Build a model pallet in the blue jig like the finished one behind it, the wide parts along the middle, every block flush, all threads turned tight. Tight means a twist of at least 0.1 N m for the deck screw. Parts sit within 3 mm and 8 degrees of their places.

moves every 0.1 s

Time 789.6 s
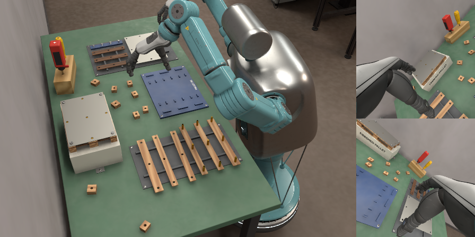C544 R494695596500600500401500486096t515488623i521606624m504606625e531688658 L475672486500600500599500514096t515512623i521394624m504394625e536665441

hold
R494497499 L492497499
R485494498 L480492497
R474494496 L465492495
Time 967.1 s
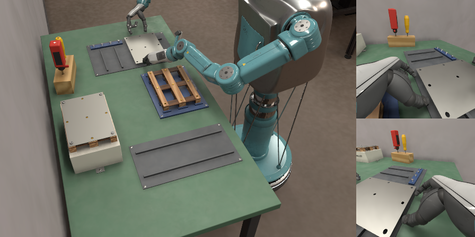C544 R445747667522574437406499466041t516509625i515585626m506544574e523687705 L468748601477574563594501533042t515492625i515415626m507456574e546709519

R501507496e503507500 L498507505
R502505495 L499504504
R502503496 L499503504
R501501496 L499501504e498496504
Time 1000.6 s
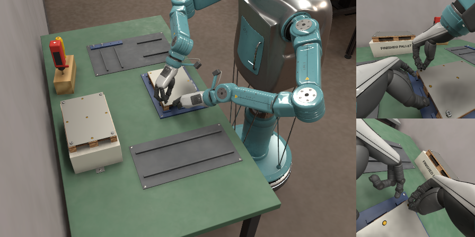C544 R485738525500600500429500430000t514540624i524553626m506558625e503686616 L504739521478574563594500533044t515493625i515413626m507456574e598687461

R500501500
R500502500
R500503500
hold
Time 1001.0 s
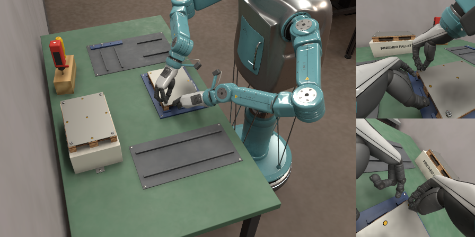C544 R485739525500600500429500430000t514540624i524553626m506558625e503687616 L504739521478574563594500533044t515493625i515413626m507456574e598687461

hold
Rt501505499i499497499m501497500
hold
hold
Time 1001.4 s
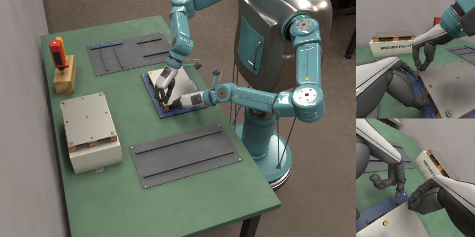C544 R485739525500600500429500430001t515540625i524553626m507559626e503687616 L504739521478574563594500533044t515493625i515413626m507456574e598687461

R500501500
R500502500
hold
hold
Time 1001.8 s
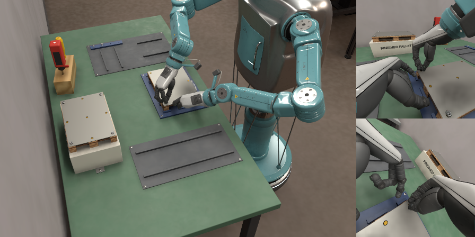C544 R485739525500600500429500430001t515540625i524552625m507559626e503687616 L504739521478574563594500533044t515493625i515413626m507456574e598687461

Rt501507498m499495498
Rm499494497
Rt501508497
R500499500
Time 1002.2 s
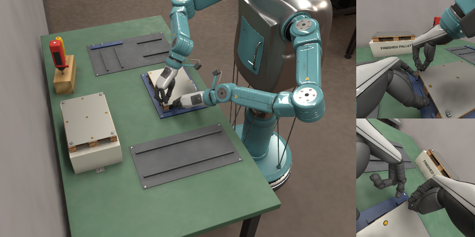C544 R485739525500600500429500430000t515540625i524552625m506558626e503687616 L504739521478574563594500533044t515493625i515413626m507456574e598687461

R499497500m500496498
Rt500506498
R498499500t500505499i500499500
R498500500
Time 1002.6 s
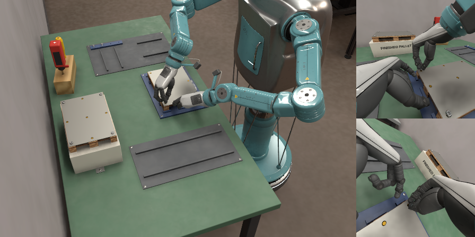C544 R485738525500600500428500430000t515540625i524553626m506558626e503687616 L504739521478574563594500533044t515493625i515413626m507456574e598687461

R499501499i499498499
R500502499
R500503500
hold
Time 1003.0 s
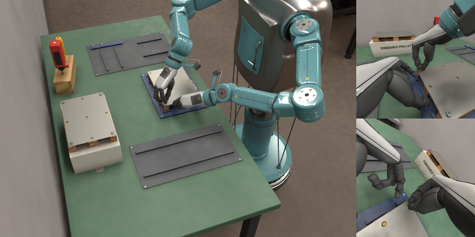C544 R484739525500600500429500430000t515540625i524552625m506558625e503687616 L504739521478574563594500533044t515493625i515413626m507456574e598687461

hold
hold
R500499500
R500498500t500506498
R500498499i500499500m500496499e499495500
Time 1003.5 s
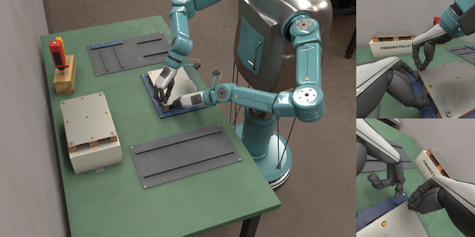C544 R484739525500600500429500430000t515540625i524553625m506558625e503687616 L504739521478574563594500533044t515493625i515413626m507456574e598687461

hold
hold
R500500499t500505498i499498499m500495498
R500501500
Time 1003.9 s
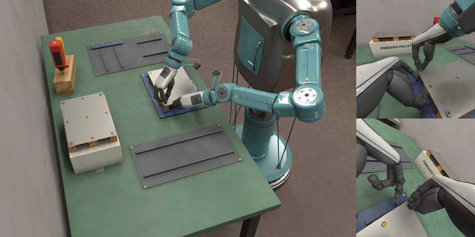C544 R484739525500600500429500430000t515541625i524553626m506559626e503686615 L504739521478574563594500533044t515493625i515413626m507456574e598687461

R500503500
hold
hold
hold
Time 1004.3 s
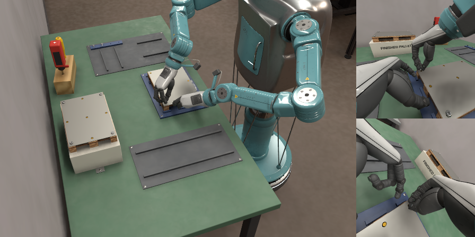C544 R485739525500600500429500430000t515540624i524553625m506558626e503686615 L504739521478574563594500533044t515493625i515413626m507456574e598687461

R500499500
R500498500
R501498500i500499500
hold
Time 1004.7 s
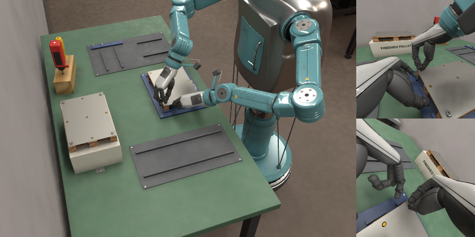C544 R485739525500600500429500430000t515540624i524553626m506558626e503686615 L504739521478574563594500533044t515493625i515413626m507456574e598687461

R501499500
R501501500
R500502500
R500503500
